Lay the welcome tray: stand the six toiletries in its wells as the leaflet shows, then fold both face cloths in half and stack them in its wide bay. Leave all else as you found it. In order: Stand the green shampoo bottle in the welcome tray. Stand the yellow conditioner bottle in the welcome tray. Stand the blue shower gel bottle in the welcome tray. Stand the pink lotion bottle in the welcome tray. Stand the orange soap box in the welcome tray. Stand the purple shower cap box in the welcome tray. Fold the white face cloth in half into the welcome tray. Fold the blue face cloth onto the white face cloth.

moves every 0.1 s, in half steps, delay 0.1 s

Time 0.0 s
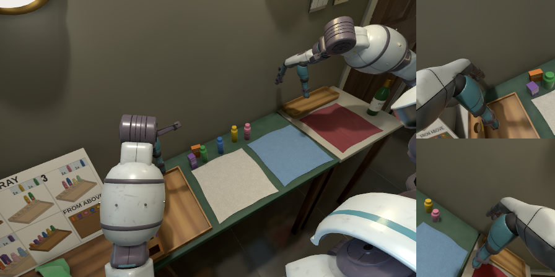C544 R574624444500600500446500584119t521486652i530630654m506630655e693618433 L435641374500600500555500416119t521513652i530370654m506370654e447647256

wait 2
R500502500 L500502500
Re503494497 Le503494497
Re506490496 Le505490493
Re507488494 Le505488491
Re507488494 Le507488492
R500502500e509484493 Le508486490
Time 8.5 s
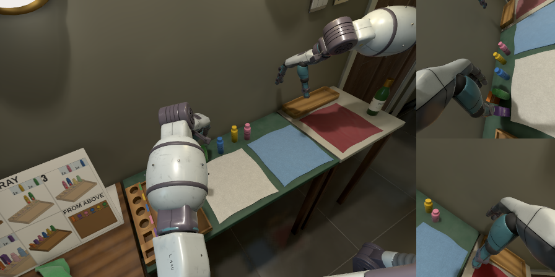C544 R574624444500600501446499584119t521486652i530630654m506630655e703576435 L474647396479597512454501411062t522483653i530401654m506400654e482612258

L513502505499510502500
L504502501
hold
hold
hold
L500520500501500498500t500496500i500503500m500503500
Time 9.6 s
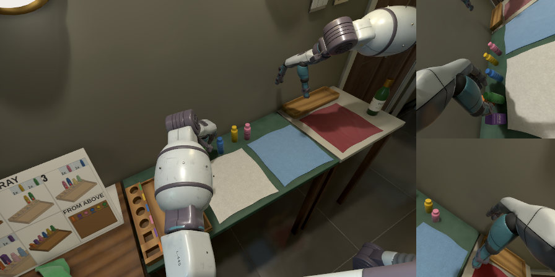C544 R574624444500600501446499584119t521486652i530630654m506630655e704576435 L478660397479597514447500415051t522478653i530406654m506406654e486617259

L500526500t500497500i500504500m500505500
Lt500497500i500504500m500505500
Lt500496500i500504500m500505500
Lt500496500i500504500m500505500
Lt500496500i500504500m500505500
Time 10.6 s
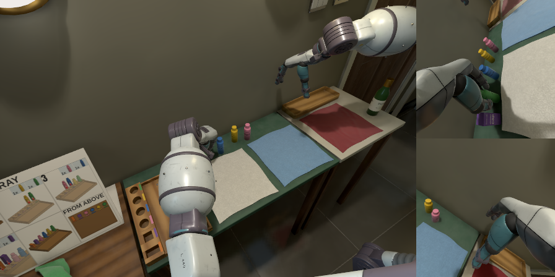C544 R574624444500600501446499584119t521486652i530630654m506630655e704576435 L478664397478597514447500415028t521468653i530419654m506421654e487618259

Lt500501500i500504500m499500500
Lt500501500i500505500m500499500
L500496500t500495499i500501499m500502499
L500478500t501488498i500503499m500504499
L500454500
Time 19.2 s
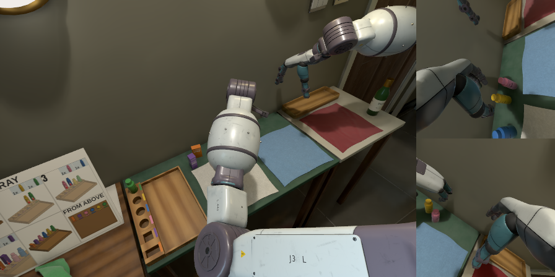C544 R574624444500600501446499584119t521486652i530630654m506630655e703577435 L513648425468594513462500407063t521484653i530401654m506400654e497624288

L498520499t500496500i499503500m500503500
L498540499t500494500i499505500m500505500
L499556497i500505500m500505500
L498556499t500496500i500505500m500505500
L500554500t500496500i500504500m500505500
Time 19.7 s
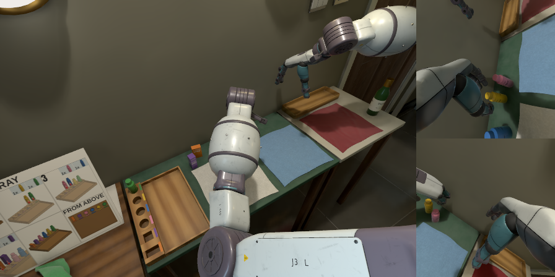C544 R574624444500600501446499584119t521486652i530630654m506630655e704577435 L512658424468594513462500407052t521478653i530406654m506406654e500628285

L500542500i500504500m500505500
L502524501t500497500i500504500m500505500e502502494
L503510499t500496500i500504500m500505500
Lt500496500i500504500m500505500
Lt500496500i500504500m500505500
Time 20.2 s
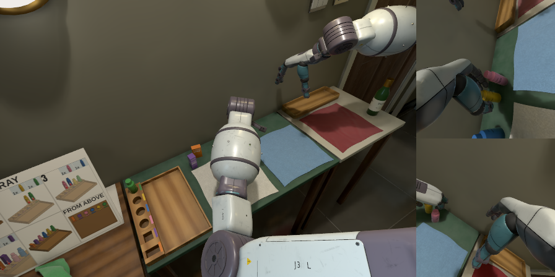C544 R574624444500600501446499584119t521486652i530630654m506630655e704576435 L512664424468594513462500408040t521473653i530412654m506414654e501629284

Lt500496500i500504500m500505500
Lt500496500i500504500m500505500
Lt500496500i500504500m500505500
Lt500496500i500504500m500505500
Lt500496500i500504500m500505500
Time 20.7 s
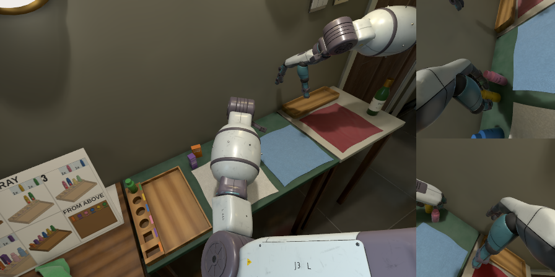C544 R574624444500600501446499584119t521486652i530630654m506630655e704576435 L512664424468594513462500408028t522468653i530418654m506421654e501629284

Lt500495500i500504500m500505500
Lt500501500i500504500m500500499
Li500504500m500499499
L499496502t500496499i500501500m500502499
L500476500t500489498i500502499m500504500
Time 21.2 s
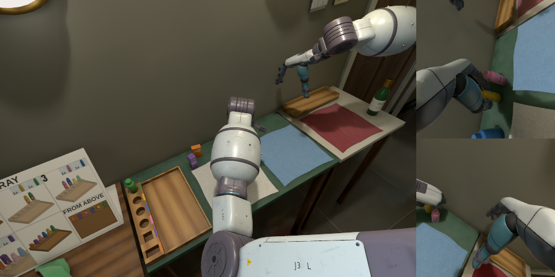C544 R574625444500600501446499584119t521486652i530630654m506630655e704576435 L512664424468594513462500408025t522468654i530423655m506423654e501629284

L500452500t501488498i500503499
L500422500t500488498i500505499m500505499
L499402497i500506499m500506498
L491394490i500507498
L477402481t500488497i500507497m501507497
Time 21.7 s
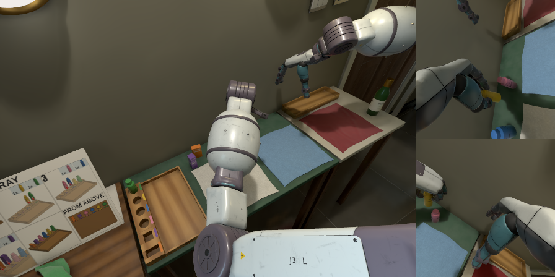C544 R574624444500600501446499584119t521486652i530630654m506630655e704576435 L512646424468594513462500408022t522465654i530422655m505423655e497624287

L452432461500508500500t500486496i500508497
L430466442500518500500t500485496
L415494430498520499500
L412508427498518499500i499507498
L413516430498518499500
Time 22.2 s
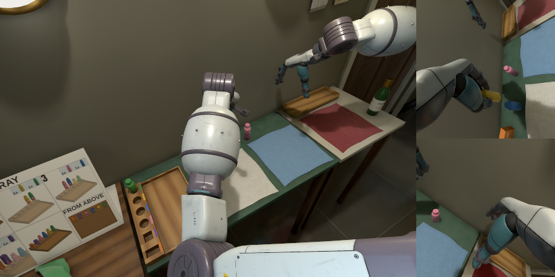C544 R574624444500600501446499584119t521486652i530630654m506630655e704576435 L496634411469594517452500412021t522465653i530423654m506423655e487615277

L415516430498518499500
L415514430500518500500
L413514430500518500500
L413516430498518499500
L412514432498516499500
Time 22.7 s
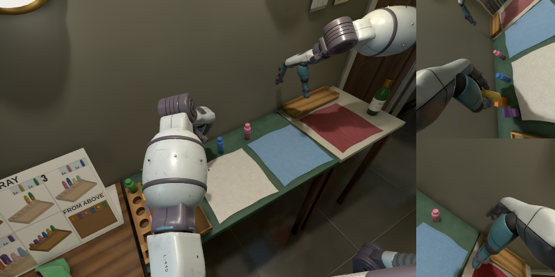C544 R574624444500600501446499584119t521486652i530630654m506630655e704576435 L473638393472594522438500422021t522465653i530423654m506423655e480608256

L414514432498516499500
L415514430500518500500
L415516430500518500500
L415516430498516499500
L414514432498516499500
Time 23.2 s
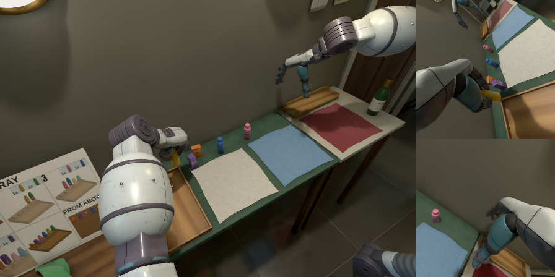C544 R574624444500600501446499584119t521486652i530630654m506630655e704576435 L450642375477594526426500433021t522465653i530423654m506423655e478603243

L414514432498518499500
L415514430497518501500
L415514430499518502500
L414514432499516502500e488478504
L419518436497516501500t500486496m500508497e487480512
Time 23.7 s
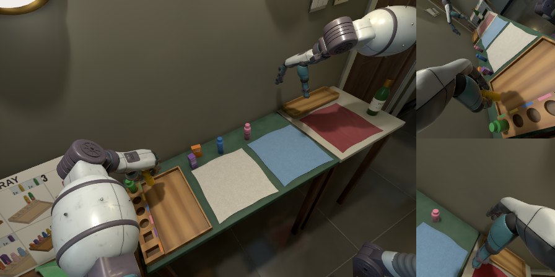C544 R574624444500600501446499584119t521486652i530630654m506630655e704576435 L428646357482594530416501446021t522465653i530423654m506423655e476599239

L439526452497512501500e492490516
L462536471497508501500e496502516
L483534487e500504513
L495526496
L500512500
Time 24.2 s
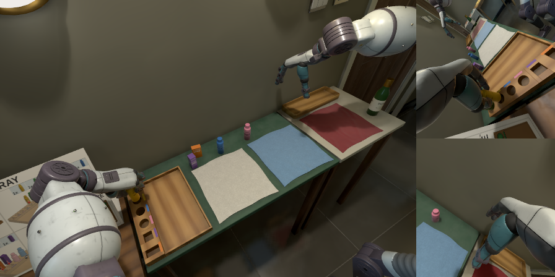C544 R574624444500600501446499584119t521486652i530630654m506630655e704577435 L416653348484594531411500453021t522465653i530423654m505424655e475597242

Lt500488497i500506498m501507497
Lt499490498i500504499m501506497
hold
hold
hold
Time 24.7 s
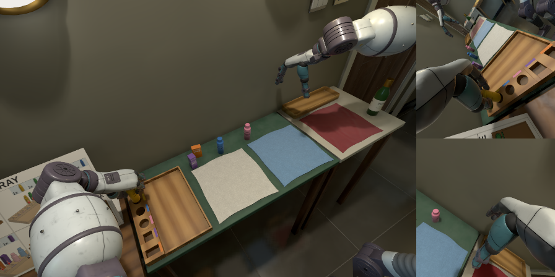C544 R574624444500600501446499584119t521486652i530630654m506630655e704576435 L416654347483594531412500453022t522466654i530423654m506424654e475597243

hold
L499500502498500499500
L498504506496500499500
L498508506t500488497
L499512502i500505498
L500514500m500507497
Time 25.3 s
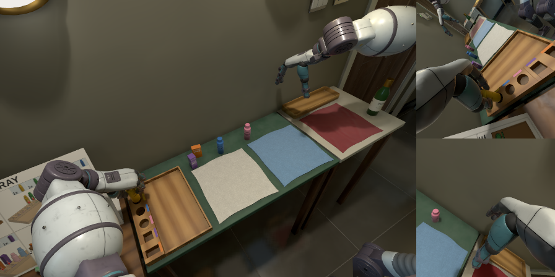C544 R574625444500600501446499584119t521486652i530630654m506630655e704576435 L416655348484594529412499453022t522465653i530423654m506424654e475597245

L500514500
L500518500
L500522500
L500522500
L500518500
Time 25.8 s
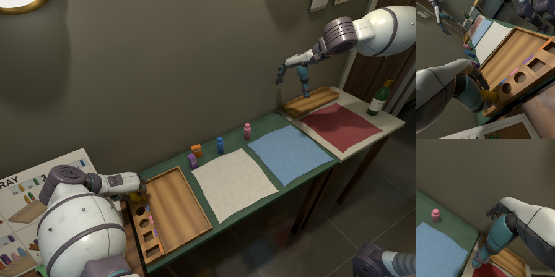C544 R574625444500600501446499584119t521486652i530630654m506630655e704576435 L416661348484594529412499453021t522465653i530423654m505424654e476599246

L501510498
hold
hold
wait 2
L500502500t500494499i500502500m500503499
Lt499500500i500501500m500501500
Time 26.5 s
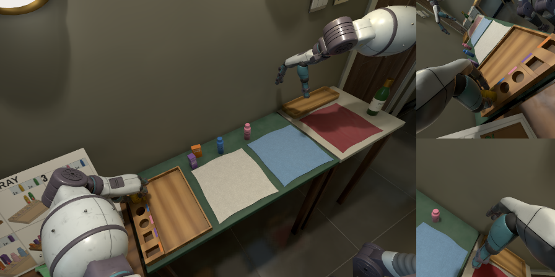C544 R574624444500600501446499584119t521486652i530630654m506630655e704576435 L416662348484594529412499453022t522465653i530423654m505424654e476600246

L500502500t500501500i500499500m500499500
hold
Lt500500499i500498500m500499500
L500498500t500501500m500498500
L500476500t500505500i500495500m500494500
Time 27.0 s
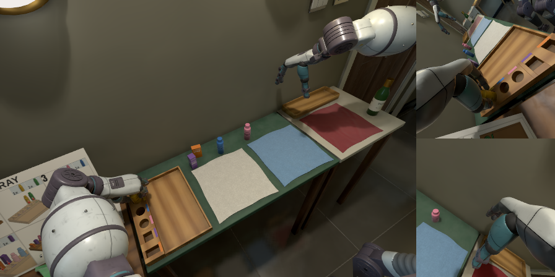C544 R574624444500600501446499584119t521486652i530630654m506630655e704576435 L416662348484594529412499453025t522467654i530421654m505423654e476600246

L501450503t500508500i500491500m500488500
L508422507t500509500i500487501m500487500
L520412514t499509500i500487501m501487500e487472484
L543426533t499510500i500487500m501489500e491482488
L567456550t500507500e499500497
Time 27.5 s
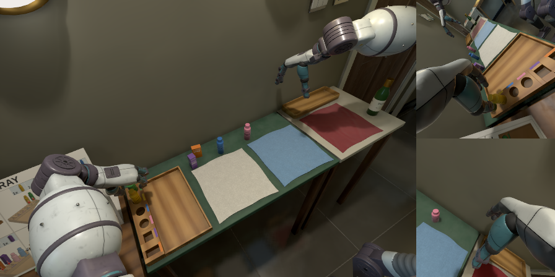C544 R574624444500600501446499584119t521486652i530630654m506630655e703576435 L419646350483594529412499453052t522478654i530406655m506406654e474595243

L583486564i499496500m500496500e506514507
L586500568
L587508566
L585508565
L585508565
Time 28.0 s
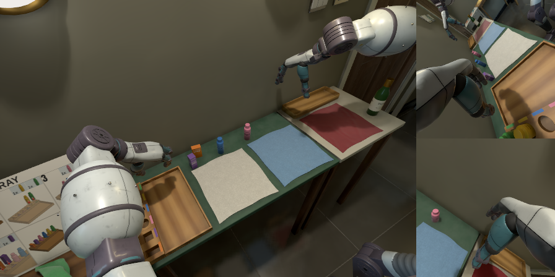C544 R574625444500600501446499584119t521486652i530630654m506630655e704576435 L438643365483594528412499453063t522484653i529400655m506401654e475599245

L585506565503500499500
L587508566e508520531
L587508566
L587508566
L585506565
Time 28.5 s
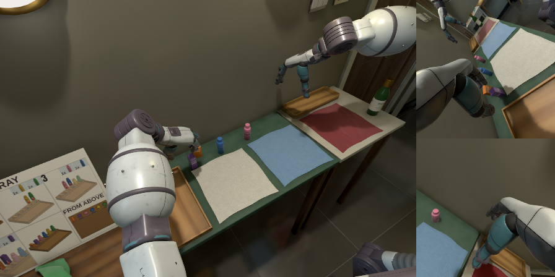C544 R574624444500600501446499584119t521486652i530630654m506630655e703577435 L461645383484594529412499453063t522484653i529400655m506401654e478605253

L585506565
L585506565
L585508565
L580506561
L567506550503502499500
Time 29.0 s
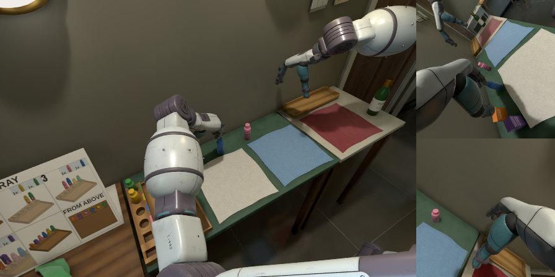C544 R574624444500600501446499584119t521486652i530630654m506630655e703577435 L484647400484594529412499453063t522484653i529400655m506401654e482611267

L548504537
L525502518
hold
hold
hold
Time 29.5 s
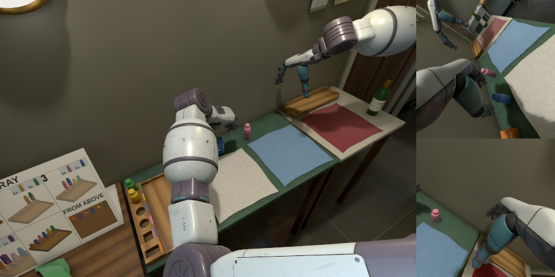C544 R574624444500600501446499584119t521486652i530630654m506630655e703577435 L495648408484594530411500454063t522484653i529400655m506401654e485614274

hold
L500520500t500497500i500502500m500502500e500502494
L501542498499498502500t500493500i500505500m500505500
L501556498
L500556500502500501500i500505500m500505500
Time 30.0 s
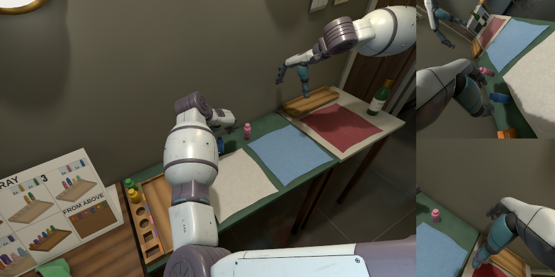C544 R574625444500600501446499584119t521486652i530630654m506630655e704577435 L495652408484594530412500453058t522481653i529402655m506403655e485615273

L500552500t500496500i500506500m500505500
L500544500t500496500i500506500m500505500
L500526500t500496500i500506500m500505500
Lt500496500i501506500m500505500
Lt499496500i501506500m500505500
